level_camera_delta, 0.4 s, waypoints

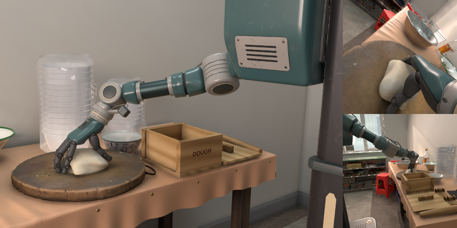R -246 403 1156, -1 100 -1, -82 -1 -57, 96, tips 15 -35 108, 21 106 124, 5 115 122, -13 116 117, -28 102 103. Base. Camera 446, 0 21 98, 100 -2 0

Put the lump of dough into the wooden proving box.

R504502503500501498500t500526513i499482504m500486502r501498500l501499500 B500500500
